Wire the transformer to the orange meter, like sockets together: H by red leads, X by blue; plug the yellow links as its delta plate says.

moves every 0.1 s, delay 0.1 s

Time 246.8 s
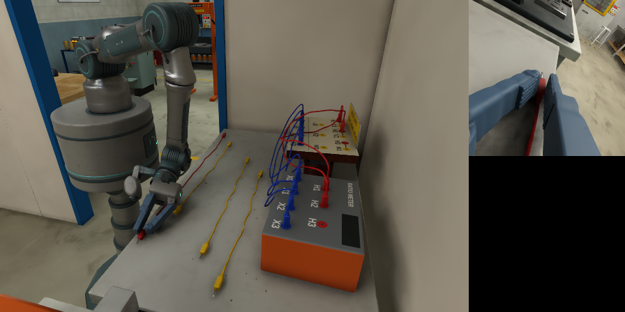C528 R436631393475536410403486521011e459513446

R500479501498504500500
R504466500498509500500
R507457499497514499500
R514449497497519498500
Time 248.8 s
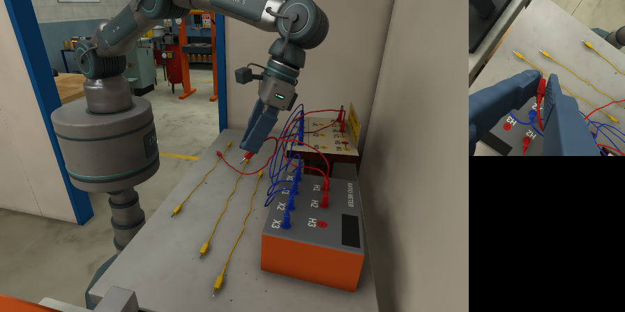C528 R507568387466594493498506600011e455496452

R556495484503510470500
R552508482503509471500
R547521482502508473500
R536535484501507475500
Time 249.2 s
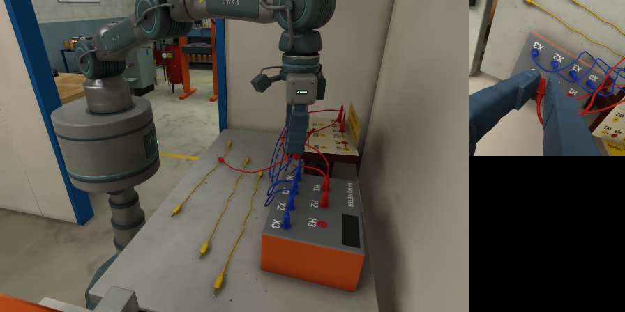C528 R529568380506600500512500599011e455507445

R526544489500505476500
R514545493499505480500
R506542497499504485500
R501535499499503491500
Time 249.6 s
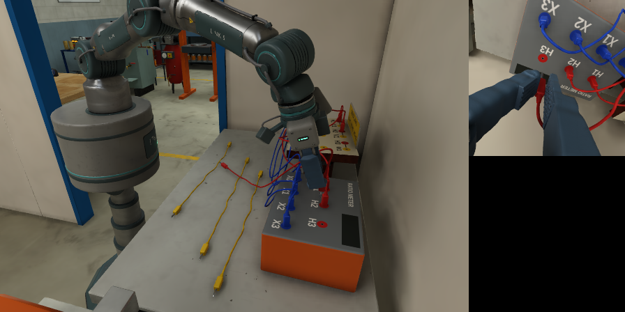C528 R540584375535594498517495598011e452505443

R498529500
R497519500
R498512501
hold
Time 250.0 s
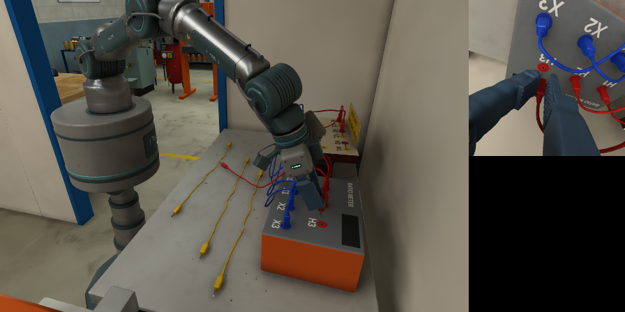C528 R541595375540592497518495598011e451506441

hold
hold
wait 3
R499503502
R501507502
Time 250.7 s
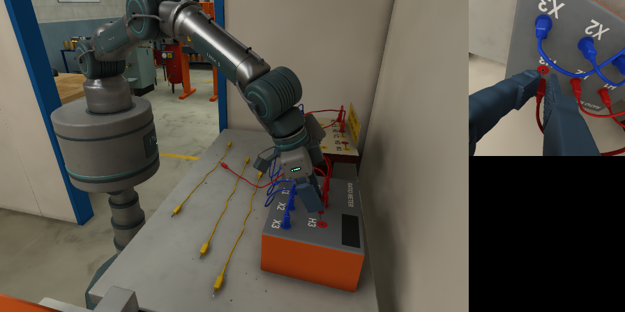C528 R541596375540592497519495598011e451507441

R503508502
R503505501
R501504502
R499503501
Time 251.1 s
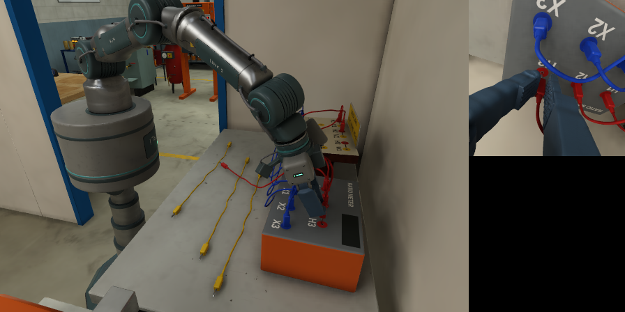C528 R542599375540592497519495598011e452510441

R498504501
R498505501
R498504502
R498503502
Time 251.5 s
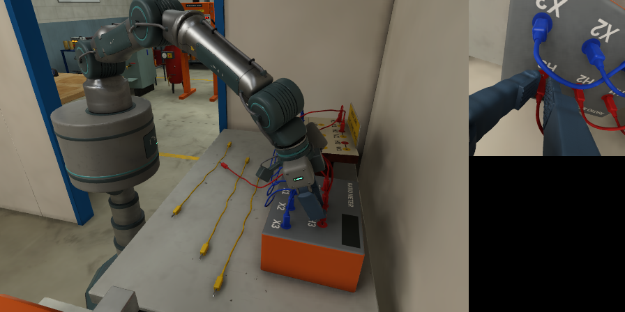C528 R542601375540591497519495598011e453511441

hold
hold
R498506502
R498510502
R498513502
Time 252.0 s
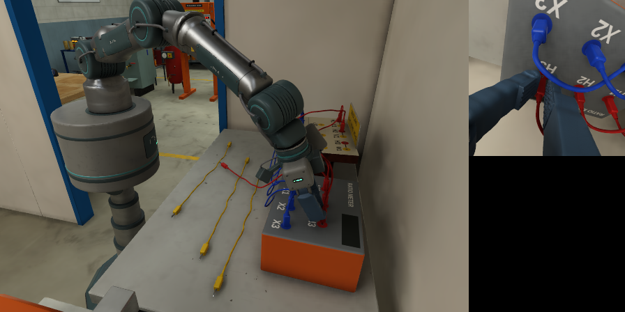C528 R542602375540591497519495598011e453511441

R498515502
R498515502
R498513502
hold
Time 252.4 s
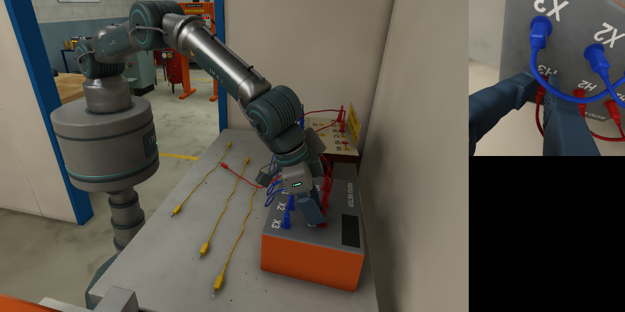C528 R542604375541591496519496598011e453513440

R498512502
R498507502
R498501502
R498499502
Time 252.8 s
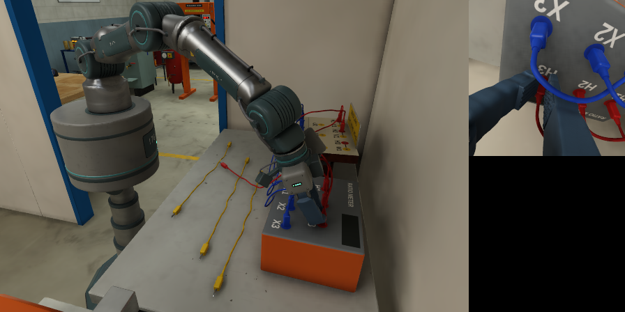C528 R542604374541591496519495598011e453513440

R497497503
hold
hold
hold
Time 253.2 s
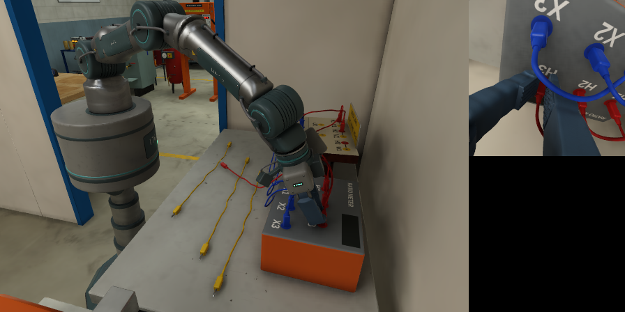C528 R543604374540592497519495598011e453512440

hold
hold
hold
hold
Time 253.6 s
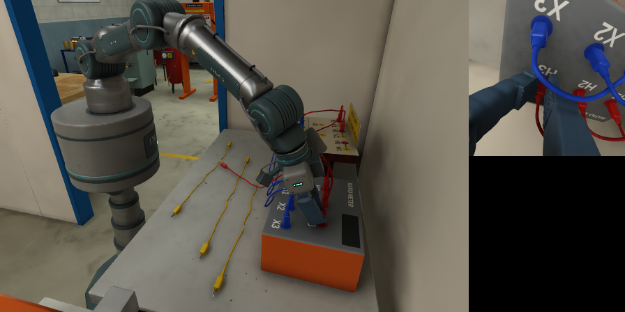C528 R542604374540592497519495598011e453512441

R498498502500500500500
hold
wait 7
R498498502500500500510
R498497502
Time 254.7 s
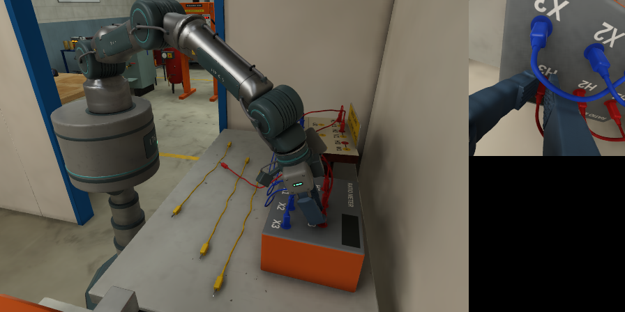C528 R542604374540592497519495598011e453512441

R498497503501500500500
R498497502
hold
hold
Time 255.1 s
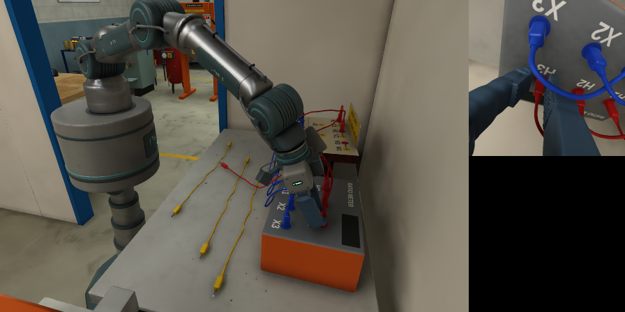C528 R542603375540592497519495598021e453512441

R498495502
R496486503
R495474504
R493462508
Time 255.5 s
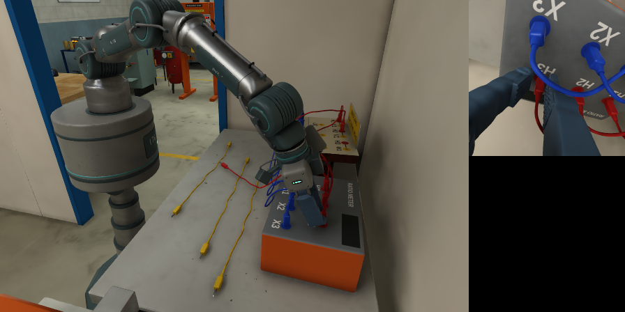C528 R542602375540592497519495598021e452510441

R493455515
R495452527
R494457540502500502500
R491469553507501504500
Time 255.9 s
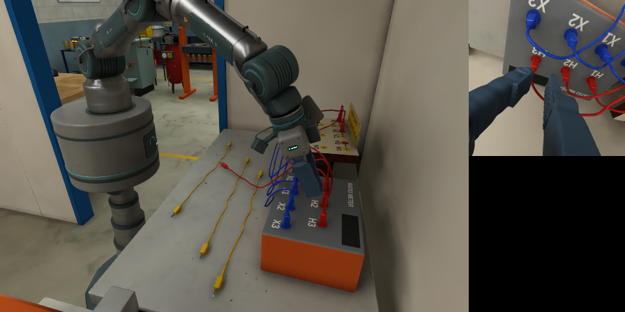C528 R540585381540591497519495598021e449495446

R483482560512503507500
R474492562516505509500
R465497559519506511500
R458501556521506513500
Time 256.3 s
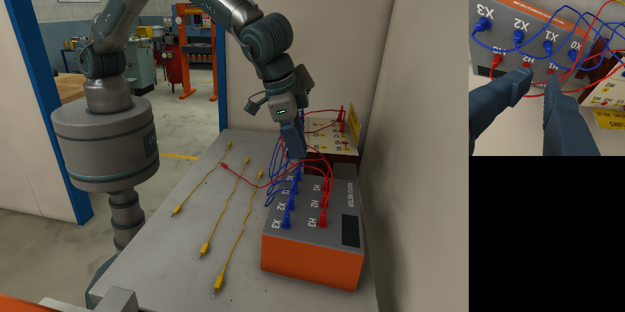C528 R534577404533594508524483596021e446480456

R455503554522507516500
R454506553522507517500
R455508553522507519500
R456510552521507520500
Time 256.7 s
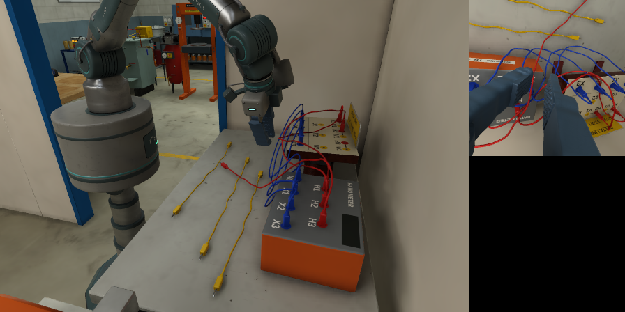C528 R517578426517593533539463584021e442474459

R459513552520507521500
R462516553520507522500
R466519554519506523500
R471522555518506524500
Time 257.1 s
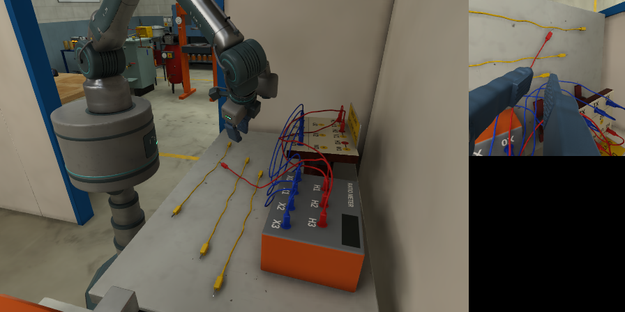C528 R501584447498582558558454567021e444475459

R475526555517505524500
R479531553516504524500
R484536549514504523500
R488542545513504522500
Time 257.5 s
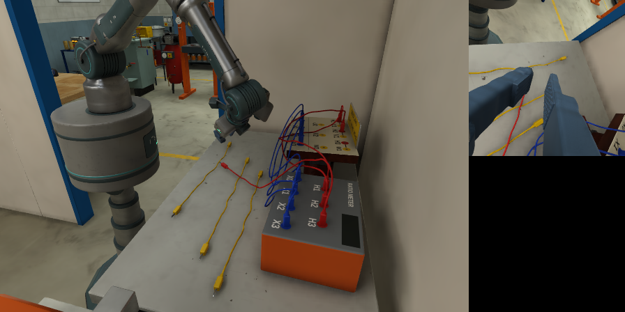C528 R491595469478561576577463552021e453486459

R491545538511503520500
R495544528509502517500
R498538518506501512500
R499530510504501508500
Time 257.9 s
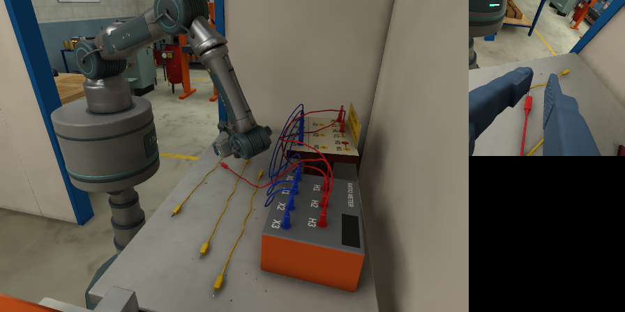C528 R488613484467540586588479544021e465508457

R499521505502501505500
R499513503
R500507502500500501500
hold
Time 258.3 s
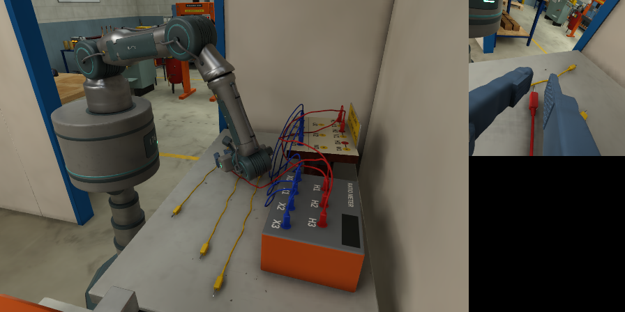C528 R488623487464533588590485542021e469521457

hold
hold
hold
R500504501
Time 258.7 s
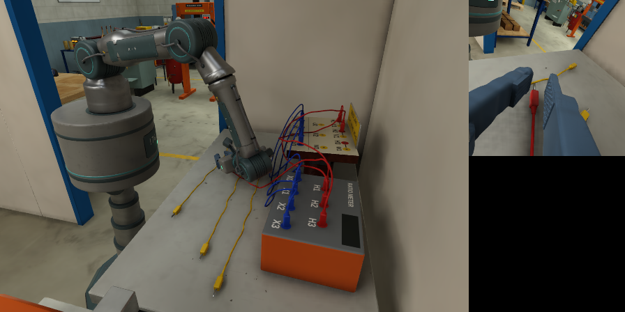C528 R489624487464532588590485542021e469522457

R500509501501500500500
R500512501
R500511501
R500508501
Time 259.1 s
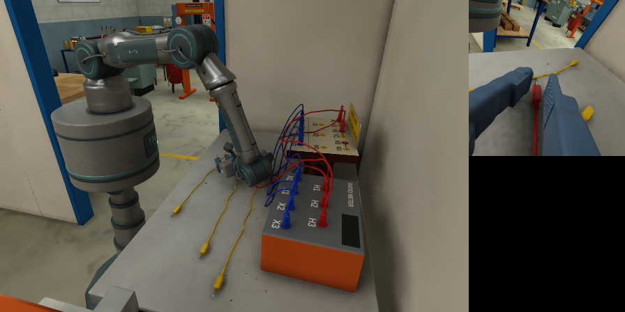C528 R489627487464531588590485542021e470526457

R499505502
hold
R499499501
hold
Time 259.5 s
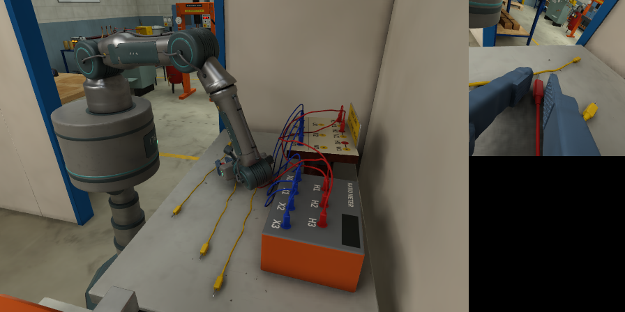C528 R489630487464532588590485542021e470529456

hold
R499500501
R499501501
hold
hold
R499500501500500501479
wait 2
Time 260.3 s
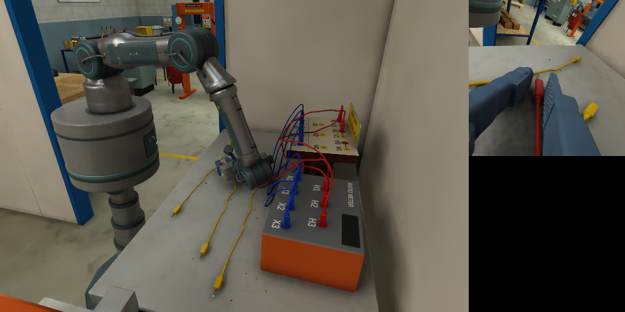C528 R489630487464532588589485542021e470529457

hold
hold
hold
hold
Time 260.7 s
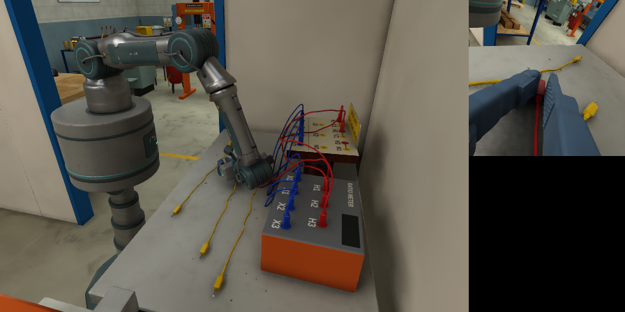C528 R489630487464532588589485542011e470529457

hold
R498491501499499499500
R498481500496498497500
R497468499492496494500
R497458498489495492500
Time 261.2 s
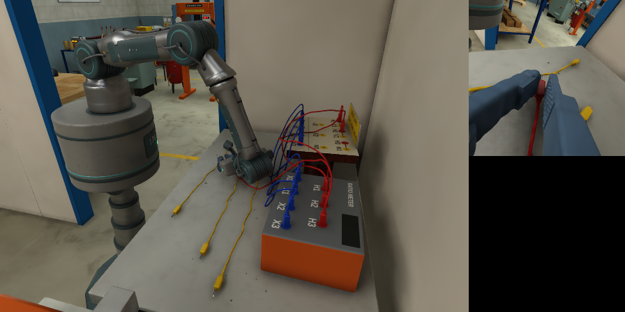C528 R489626487464536586588484544011e470524457

R500449496485493489500
R504445494482492486500
R513446492481491484500
R522450491480490483500
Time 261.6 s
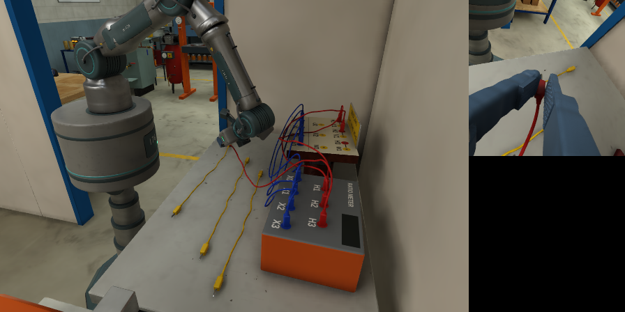C528 R490605485465560571581481556011e463495465

R533456489480490482500
R540461487480491481500
R544464486480491480500
R546465486480491479500
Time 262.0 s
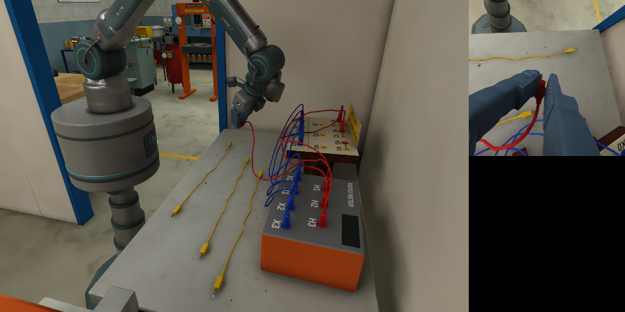C528 R504588479475585546567481572011e454474478

R547466486481491478500
R548467486481491477500
R550467485482491477500
R552467485483492478500
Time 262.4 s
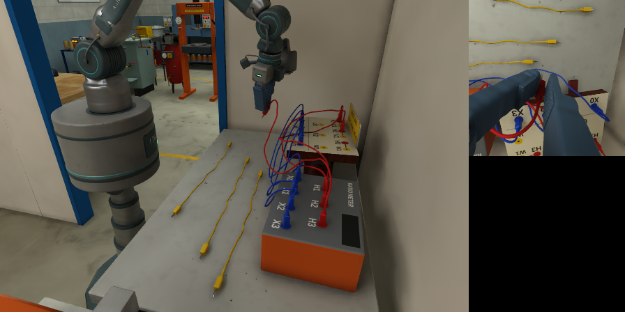C528 R524574473500598518551484584011e447464487

R555469485484492479500
R557472484486493480500
R559476484489494483500
R559482483492496487500
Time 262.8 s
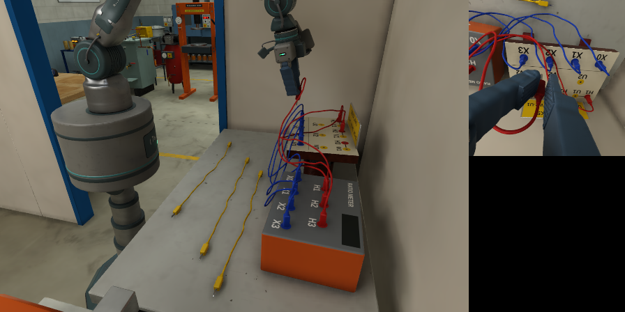C528 R547561466526596499538491592011e445462492

R557494484495498492500
R552509486
R543528488
R532542491
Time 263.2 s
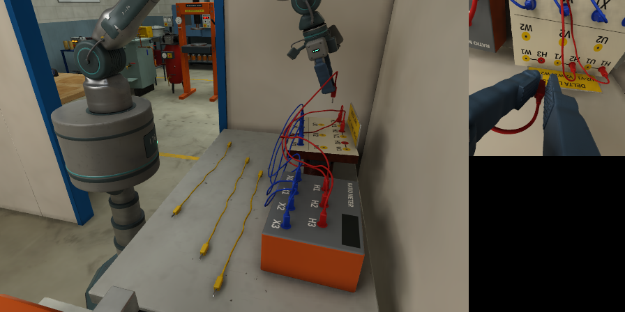C528 R570561460535594494535493594011e457473489

R519548494
R509546497
R502537499
R499528500
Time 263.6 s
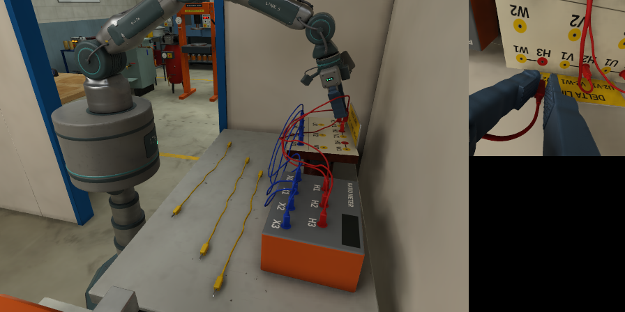C528 R578579457535593494535493594011e467488486

R498517501
R498510501
R498504501
hold
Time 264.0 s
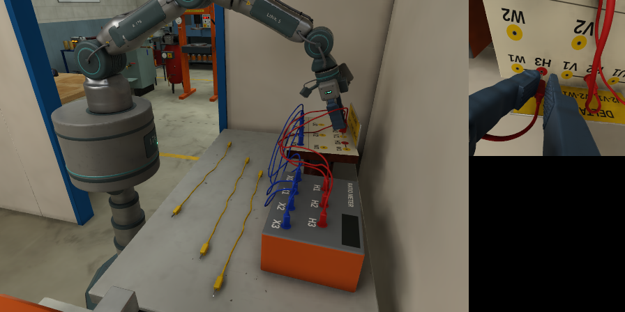C528 R578586457535593494535493594011e469491485

hold
hold
R501503500
R503508500
R505509499
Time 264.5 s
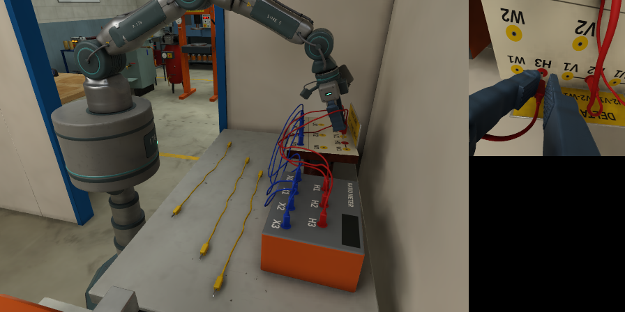C528 R579587456535593494535493593011e470492485

R504505500
R501503500
R499503501
R498505501
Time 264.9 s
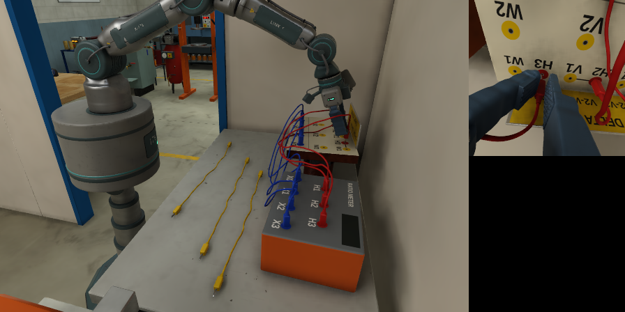C528 R580590456535593494535493593011e472496485

R498505502
R498504502
R498503501
hold
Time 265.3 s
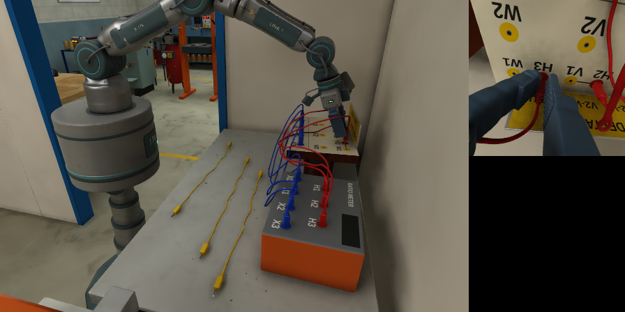C528 R580592456536593493535493593011e472496485

hold
R498506502
R497510502
R497513502
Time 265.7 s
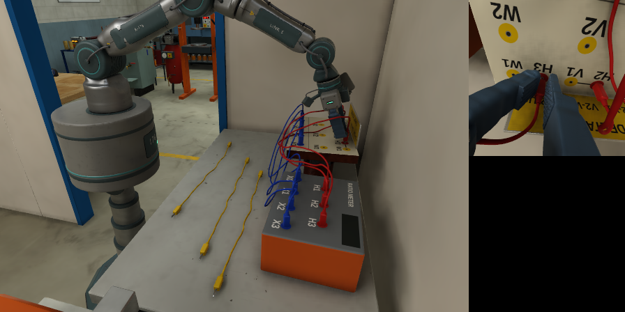C528 R580593456536593493535493593011e472496485

R497515502
R498515502
R498513501
hold
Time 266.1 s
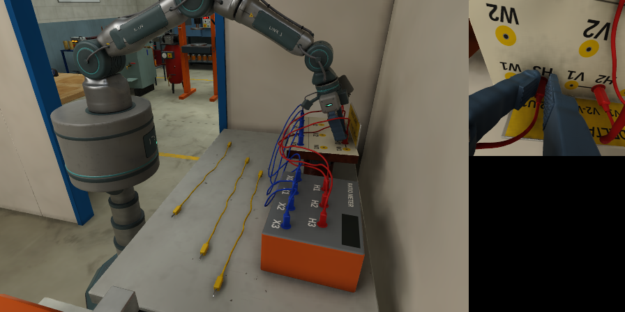C528 R580594456537593493535494594011e473497485

R498512501
R497507501
R497501502
R497499502
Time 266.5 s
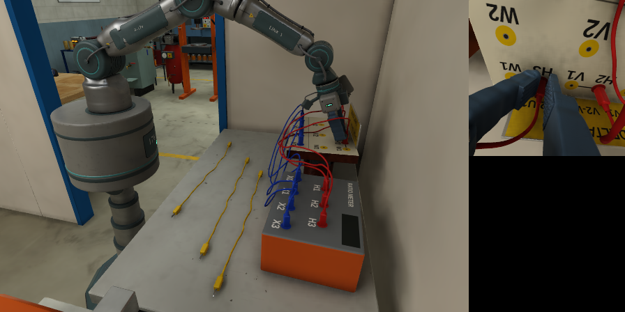C528 R580594456536593493535494594011e473498485

R498497502
hold
hold
R498497501500499500510
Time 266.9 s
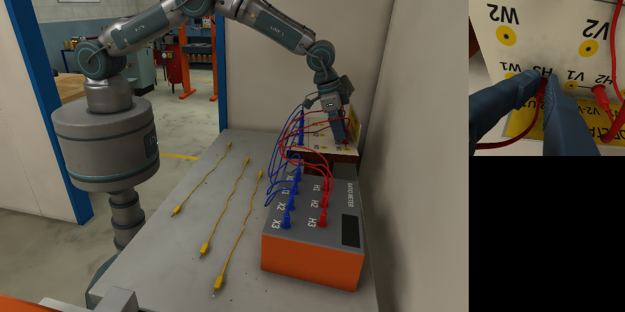C528 R580594456535593493535494593011e472497485

R498497501500499500509
hold
R498497501
R498498501
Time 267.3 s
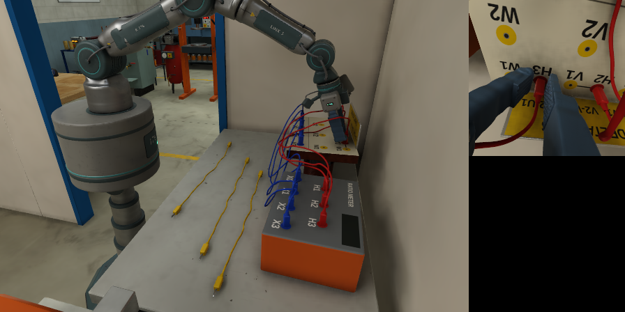C528 R580594456535593494534494594020e472497485

hold
R498497502
R496491501499499501500
R492482499497498503500
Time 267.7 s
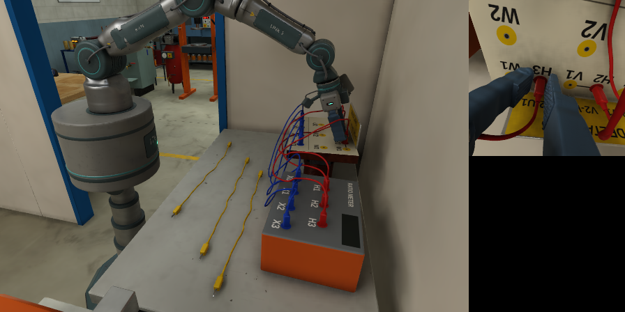C528 R580593456535594494534494594020e472497485

R484473495494496505500
R474466489492494507500
R461466481490491510500
R452471474488489513500
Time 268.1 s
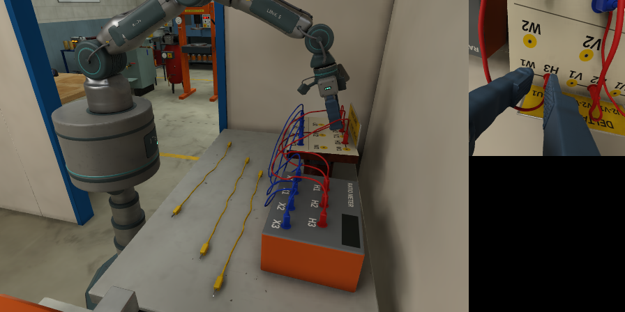C528 R574584454529595489529502596020e469490486

R447478469487488516500
R444483467486487518500
R443490466486486519500
R444494466486485520500
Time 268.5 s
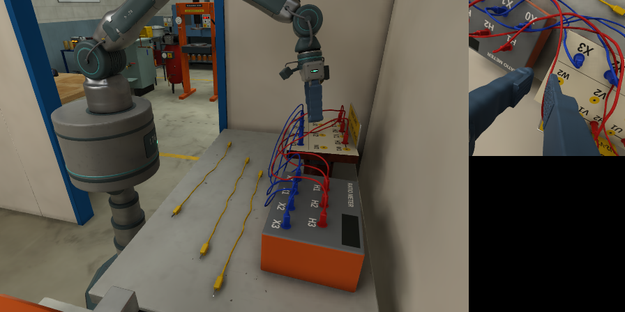C528 R551574441510596473507526596020e461478485

R445498465487485521500
R445501465487485522500
R446505465487485522500
R448508465488484523500
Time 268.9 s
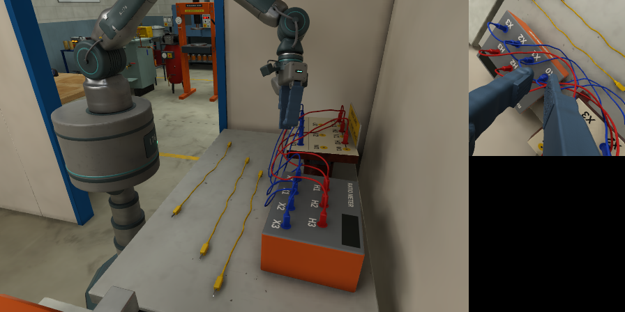C528 R529574426491590457477540589020e455473484

R450512465489484523500
R452515464490484524500
R454519463490484524500
R456522462491484524500
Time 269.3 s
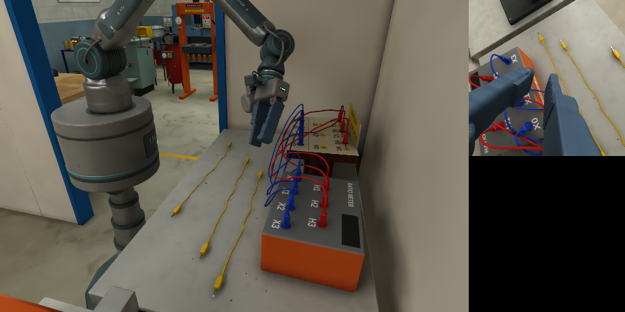C528 R509580411476577441445539574020e454473481

R460526462491484523500
R464528460492485523500
R470531458492485522500
R475533455493485522500
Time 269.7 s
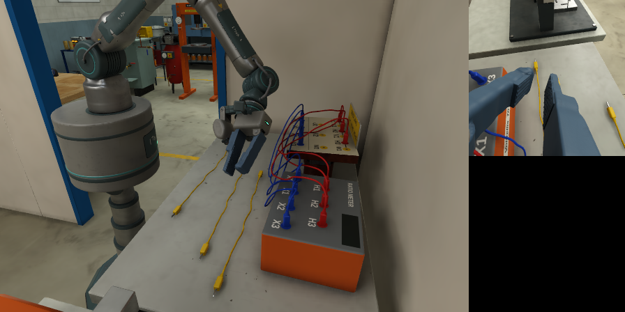C528 R493591395468560427420524555020e457480473

R481535452494486521500
R487535450494487520500
R494536449495487519500
R499537451495487517500
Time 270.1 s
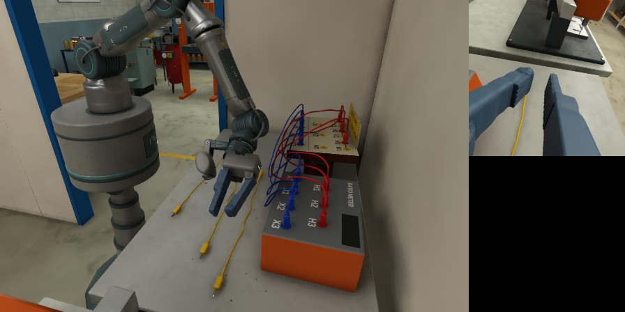C528 R487605375467544416407502537020e461496461

R503535458496489514500
R504532467497492510500
R503525479498495506500
R501520488499498502500
